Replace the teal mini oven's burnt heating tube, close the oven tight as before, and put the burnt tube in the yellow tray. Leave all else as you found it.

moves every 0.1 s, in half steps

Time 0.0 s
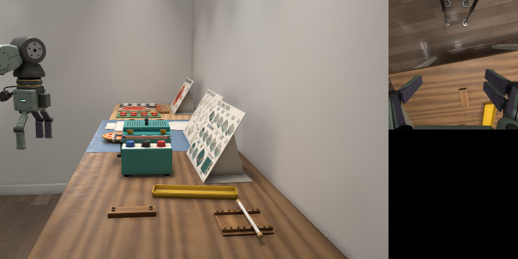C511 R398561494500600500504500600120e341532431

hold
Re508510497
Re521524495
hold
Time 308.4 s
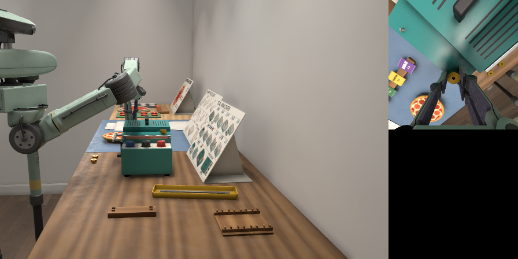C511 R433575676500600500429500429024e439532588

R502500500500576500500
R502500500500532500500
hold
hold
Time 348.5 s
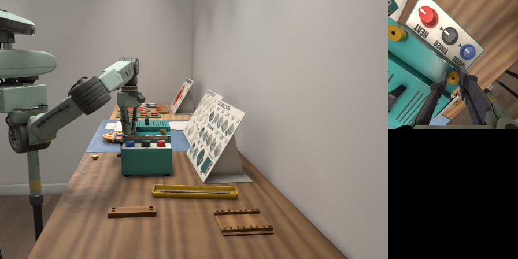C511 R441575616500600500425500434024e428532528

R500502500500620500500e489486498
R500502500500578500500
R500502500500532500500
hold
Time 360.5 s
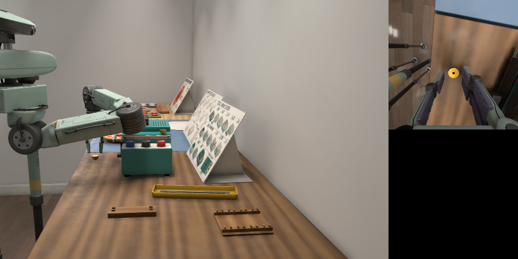C511 R395607651500600500595500531038e449558580

R500544498
R500532500
R502518500
hold
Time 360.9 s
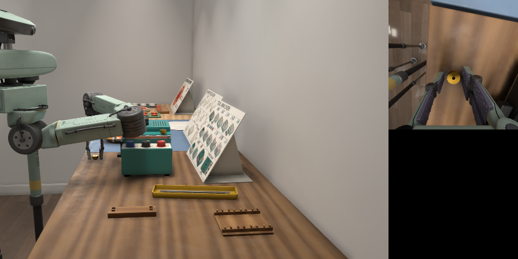C511 R395613651500600500595500531038e449561579

R500500500
R498500500500500500483
hold
R500500500
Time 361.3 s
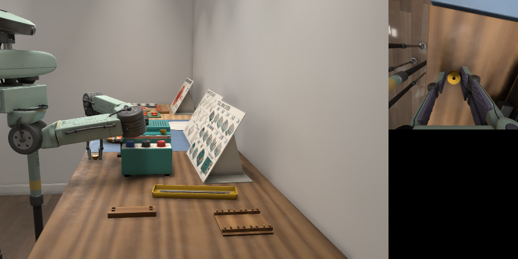C511 R395613651500600500595500531029e449561579

hold
hold
hold
R500498500500500500495
hold
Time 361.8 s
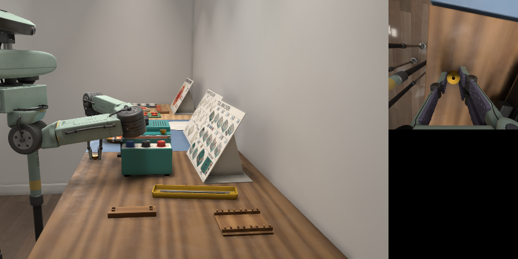C511 R395613651500600500595500531024e449561579

hold
hold
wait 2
R500476500500494500500
R502446502498484500500
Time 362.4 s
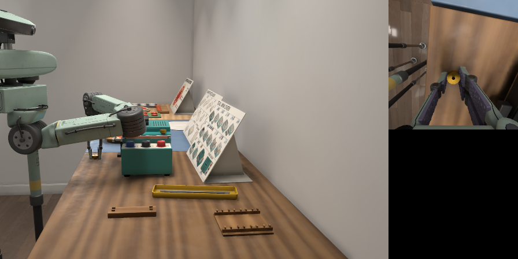C511 R395611651500600500595500532024e449560579

R507416503498464500500e492456501
R513396506500446500500e488442498
R526390510500434500500e483434495
R537394516500430500500e483442497
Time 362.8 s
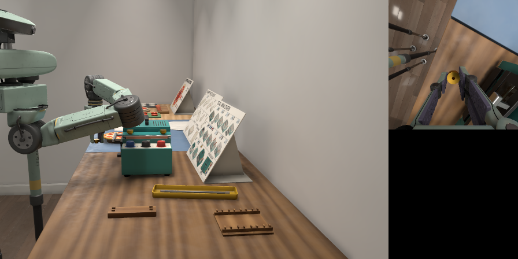C511 R398592652500600500579500562024e447550579

R550400522500426500500e484454503
R563406528500420498500e485460507
R576422532500420498500e485462507
R587432537500418498500e488472514
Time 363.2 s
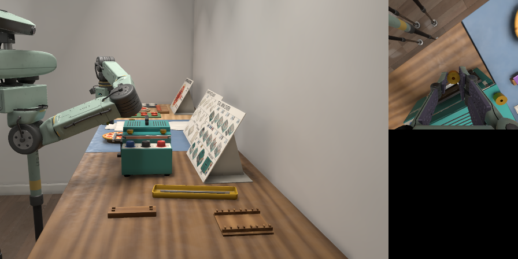C511 R410573658500600500536500593024e444541579

R596446541500416498500e489476518
R600460543500416498500e492490526
R604472544500418498500e491492532
R607482546500418498500e489492534
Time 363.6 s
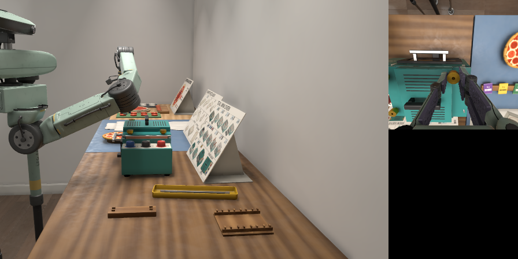C511 R430563666499600499478500598024e442538585

R609492547502420498500e491496542
R611502547502422498500
R609514545502428498500
R604522544502432498500
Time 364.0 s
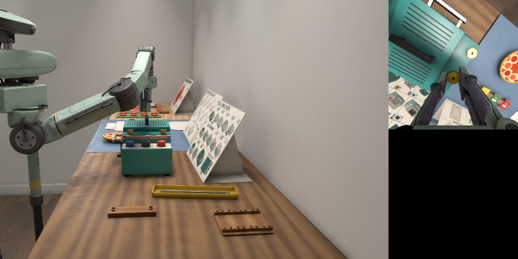C511 R452562675499600499430499572024e440539595

R583528535501446496500
R561534527501460496500
R533538515501480496500
R513540506500492498500
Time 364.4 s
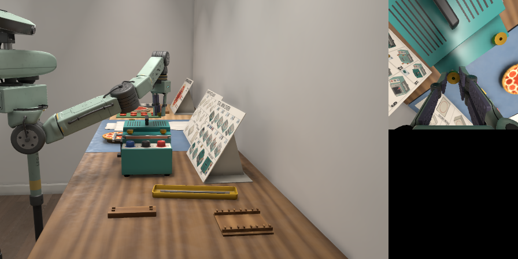C511 R465568681499600500413500549024e439543602

R502526502
R500510500500500500500
R498502500
hold
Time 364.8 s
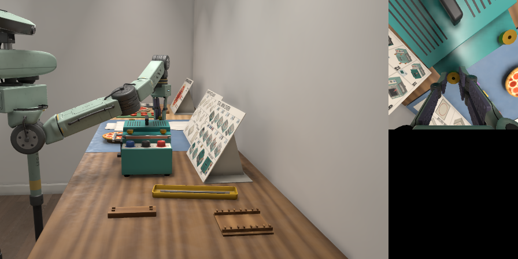C511 R465572681500600500412500548024e440544601

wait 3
R502502500
R502506502
R502508500
R500510500
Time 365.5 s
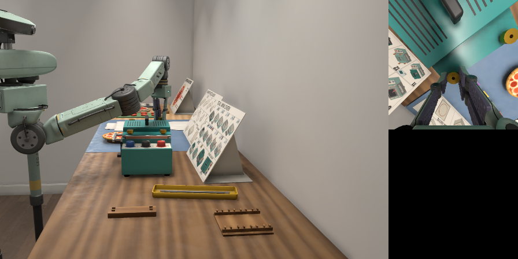C511 R466573681500600500412500548024e441545601

R500510500
R500508500
hold
hold
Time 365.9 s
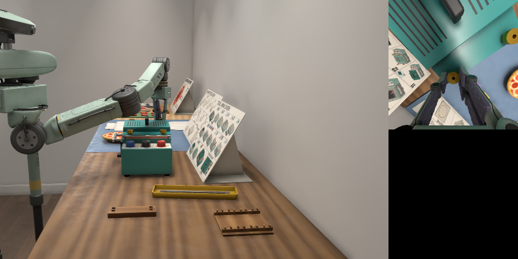C511 R466574681500600499412500548024e441546601

R500502500500550500500
R500504500502598500500
R500504500502622500500
R500504500500626500500
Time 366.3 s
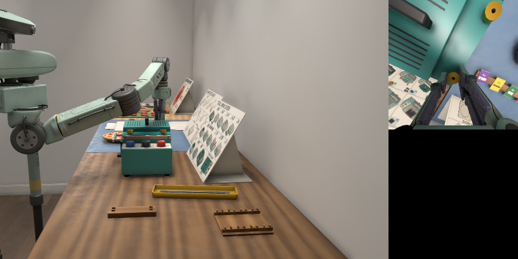C511 R466574681500600500450500587024e441545600

R500504500500626500500
R500504500500624500500
R500504500500626500500
R500504500500626500500
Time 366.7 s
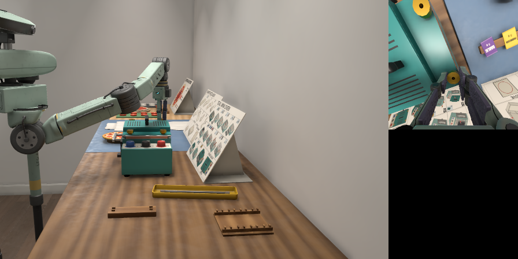C511 R466574681500600500536500593024e440543599

R500504502500624500500
R500504502500626500500
R500504502500628500500
R500504502500626500500
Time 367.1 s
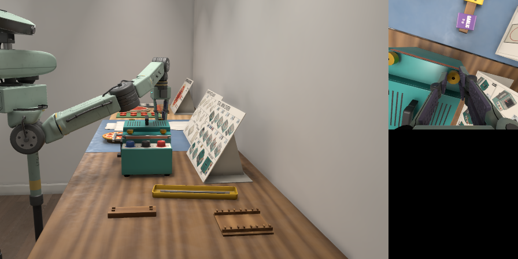C511 R465574681500600500595500532024e440541599

R500504502500626500500e500496498
R500504502500626500500
R500504502500626500500
R500504502500626500500
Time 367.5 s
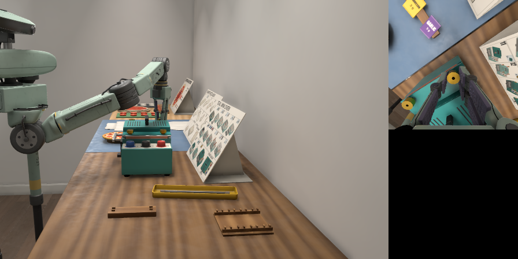C511 R465574681500600500584500446024e439539598

R500504502500624500500
R500504502500626500500
R500504502500624500500
R500504502500628500500
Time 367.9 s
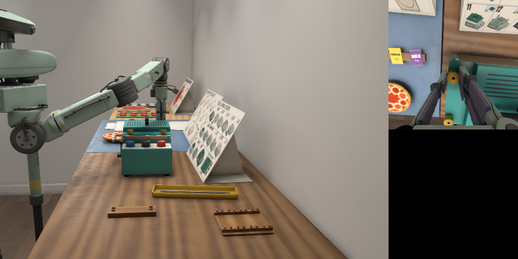C511 R465574681500600500512500401024e438536598

R500504502500624500500
R500504502500628500500
R500504502500626500500
R502504502500624500500
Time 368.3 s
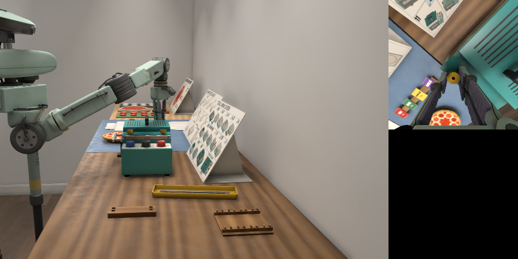C511 R465574681500600500431500428024e436533598

R502504502500624500500
R500504502500618500500
R500504502500578500500
R500504502500532500500
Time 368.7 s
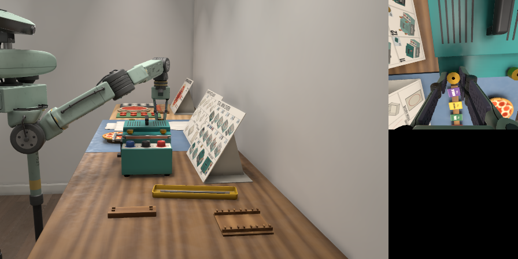C511 R466574681500600500400500495024e434530598

hold
hold
R500504500500448500510
R500502500500398500500
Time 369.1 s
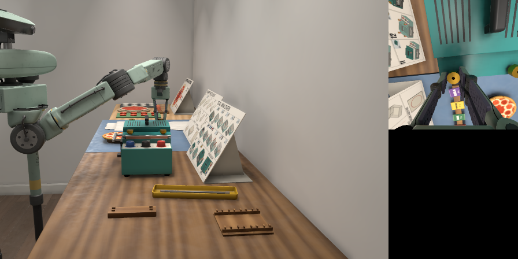C511 R465574681500600500401500487025e435530598

R500500500500374500500
R500498500500374500500
R500500500500374500500
R500500500500374500500
